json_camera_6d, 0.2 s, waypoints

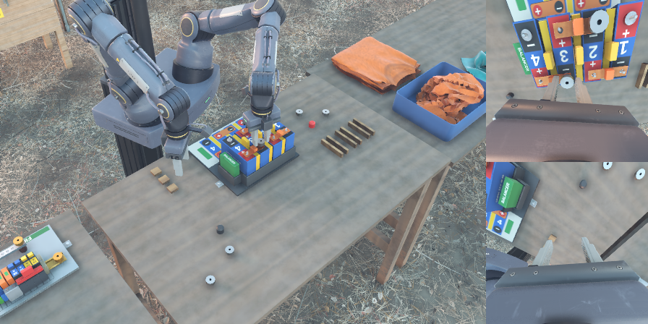R -177 4 1378, 1 69 72, -17 71 -68, 57. L 58 -72 1539, 0 69 72, 89 -33 32, 32. Base. Camera 1213, 0 -69 -72
{"right": {"position": [-0.177, 0.004, 1.378], "rotation": [0.985, 0.118, -0.124, -0.171, 0.711, -0.682], "gripper": 0.057}, "left": {"position": [0.058, -0.072, 1.539], "rotation": [-0.460, -0.640, 0.616, 0.888, -0.334, 0.317], "gripper": 0.032}, "base": [0.000, 0.000, 0.000]}

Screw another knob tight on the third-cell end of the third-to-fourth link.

{"right": {"position": [-0.177, 0.004, 1.378], "rotation": [0.985, 0.118, -0.124, -0.171, 0.711, -0.682], "gripper": 0.057}, "left": {"position": [0.058, -0.072, 1.538], "rotation": [-0.628, -0.562, 0.539, 0.778, -0.455, 0.432], "gripper": 0.041}, "base": [0.000, 0.000, 0.000]}
